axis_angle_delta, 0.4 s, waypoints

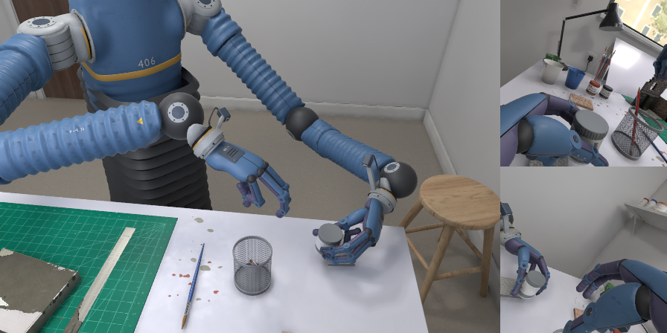R 818 -95 189, 26 21 -94, 92 25 31, 72, tips 15 -2 143, 24 84 142, 6 85 142, -9 31 70. L 881 27 63, -46 -80 -38, -86 50 0, 44, tips 15 -18 146, 23 -76 143, 5 -79 143, -10 -36 58. Camera 1271 -469 735, -63 48 -61, 61 79 -1

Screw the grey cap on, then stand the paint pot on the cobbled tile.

right position: -4.7 -2.8 3.5; rotation: 0.34 -0.16 -0.93 34.2; gripper: 7.2; thumb: 0.0 0.0 0.0; middle: 0.1 0.0 0.0; ring: 0.0 0.0 0.0
left position: -0.1 4.8 -0.1; rotation: -0.55 0.36 -0.76 0.1; gripper: 2.9; thumb: 0.3 -4.1 -0.5; index: -0.3 2.7 -1.0; middle: 0.0 2.7 -1.1; ring: 0.0 0.0 0.0
